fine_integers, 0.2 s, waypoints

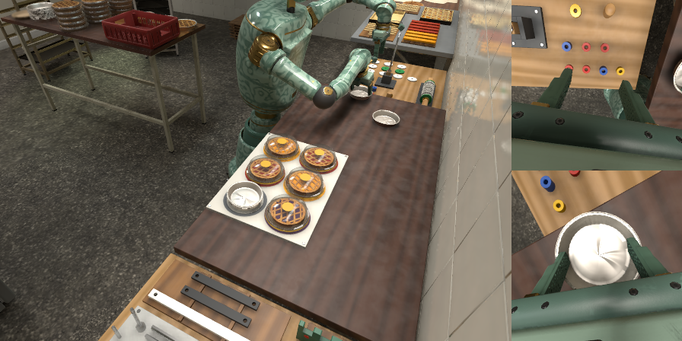R 464 95 39, 11 42 -90, 97 -25 0, 83. L 474 334 139, 9 -1 -100, -17 -99 0, 68. Base. Camera 678 -1430 790, -35 67 -66, 89 46 0
46375,9521,3857,-22283,-17283,-5175,8286,47432,33358,13852,31211,-2702,1380,6781,0,0,0

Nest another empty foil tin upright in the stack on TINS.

46303,7577,7004,-22789,-16738,-5283,8574,47408,33333,13884,31213,-2700,1386,6781,3,8,1
